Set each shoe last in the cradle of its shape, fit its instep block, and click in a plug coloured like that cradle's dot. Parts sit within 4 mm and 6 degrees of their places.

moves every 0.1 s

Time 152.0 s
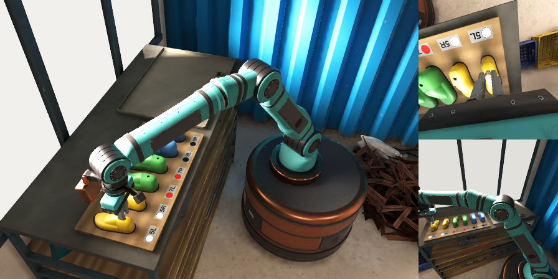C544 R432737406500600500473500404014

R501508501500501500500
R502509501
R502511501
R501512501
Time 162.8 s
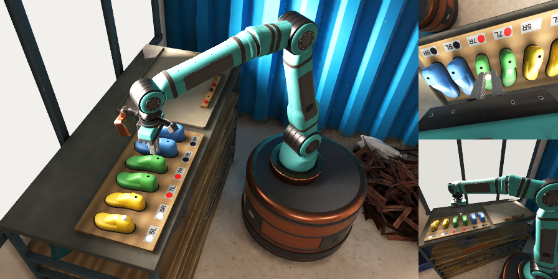C544 R449724459500600501473501404014

R471498423
R472504426
R477516437
R483526452
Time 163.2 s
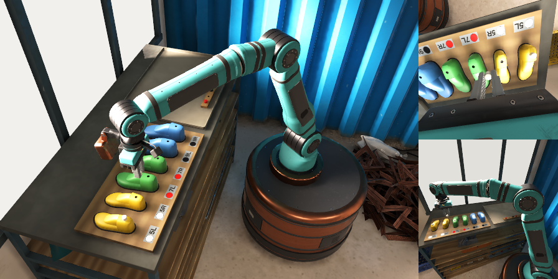C544 R440725434500600501473501404014

R491531472
R496530487
R499521497
hold
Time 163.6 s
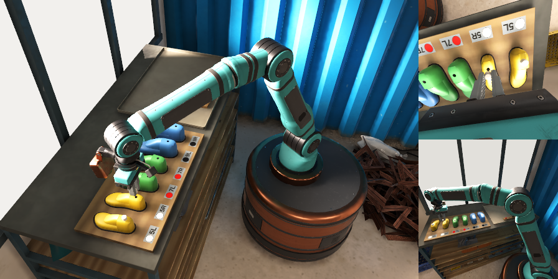C544 R438735427500600500473500404014

hold
hold
hold
hold
hold
R502498501
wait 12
R501502501500499500500
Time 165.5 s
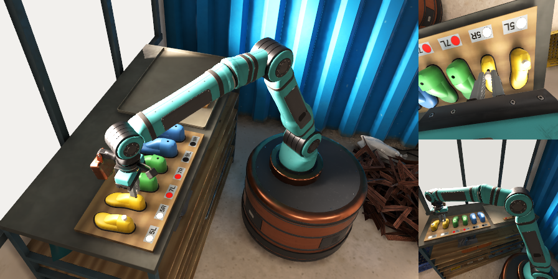C544 R438736427500600500473500404014

R501505501
R501507501
R501508500
R501511500
